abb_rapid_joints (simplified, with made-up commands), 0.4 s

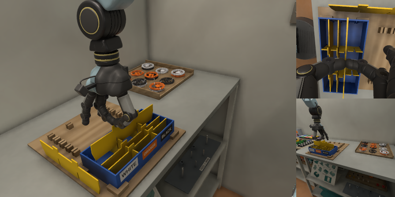R joints -18 27 1 117 6 37 7, 591 199 992, -4 6 -100, 99 12 -3, 0, tips 0 -11 158, 30 94 176, 0 8 161, -30 95 176. Torso joints 550. Base. Camera 180 476 1339, 62 -62 -49, -73 -68 -5
MoveAbsJ [-17.9,27.0,0.9,116.9,5.7,37.3,7.4], v10, fine, tool0;
g_MoveTo 0.0;
Set_thumb [0.0,-10.7,158.3];
Set_index [30.3,94.4,176.4];
Set_middle [0.0,8.0,160.6];
Set_ring [-30.3,95.3,175.8];
Set_torso [550.3];
Set_base [0.0,0.0,0.0];

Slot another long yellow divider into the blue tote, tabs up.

MoveAbsJ [-18.0,28.1,0.9,117.3,5.6,35.4,7.5], v40, fine, tool0;
Set_thumb [0.0,6.2,145.3];
Set_index [30.3,94.3,176.5];
Set_middle [0.0,-19.0,139.6];
Set_ring [-30.3,95.5,175.4];
